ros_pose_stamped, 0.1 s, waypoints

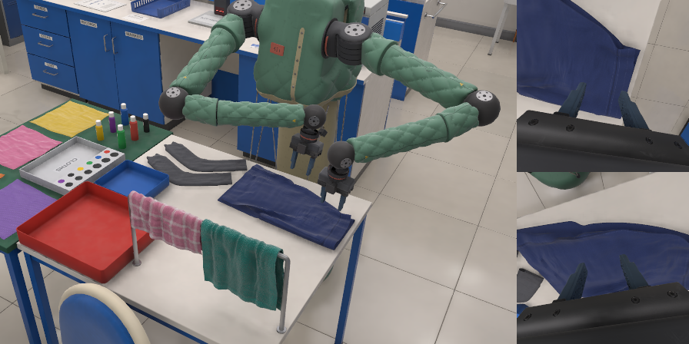R 450 234 110, 17 -7 -98, 3 100 -7, 56. L 583 415 111, -10 -7 -99, 5 100 -8, 56. Base. Camera 2046 899 1242, -73 -39 -56, -49 87 4
right_pose: {position: {x: 0.4501, y: 0.2337, z: 0.1099}, orientation: {x: 0.014, y: 0.996, z: -0.035, w: 0.084}}
right_gripper: {position: 0.0555}
left_pose: {position: {x: 0.5835, y: 0.4146, z: 0.1106}, orientation: {x: -0.026, y: -0.998, z: 0.037, w: 0.047}}
left_gripper: {position: 0.0556}
base: {forward: 0.0000, left: 0.0000, turn_left: 0.000}

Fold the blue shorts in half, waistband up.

right_pose: {position: {x: 0.4657, y: 0.2695, z: 0.1112}, orientation: {x: 0.005, y: 0.994, z: -0.046, w: 0.096}}
right_gripper: {position: 0.0515}
left_pose: {position: {x: 0.6165, y: 0.4341, z: 0.1115}, orientation: {x: -0.009, y: -0.997, z: 0.046, w: 0.056}}
left_gripper: {position: 0.0516}
base: {forward: -0.0001, left: 0.0004, turn_left: 0.000}
